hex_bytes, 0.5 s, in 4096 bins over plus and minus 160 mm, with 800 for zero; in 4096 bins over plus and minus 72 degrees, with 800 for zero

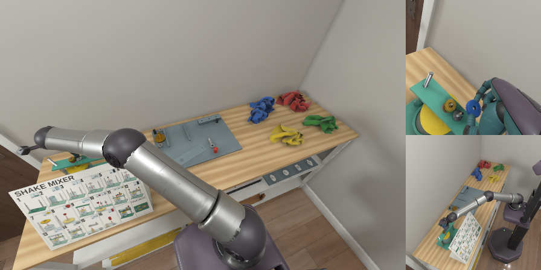R -570 625 443, 0 100 0, -48 0 88, 14, tips 17 27 107, 17 66 108, 6 45 63, -10 42 56, -22 42 51. Base. Camera 833, 0 75 66, 100 0 0

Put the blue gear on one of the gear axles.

8A075D847800800800FFF800800800800800800800800800800800800800800800800800800
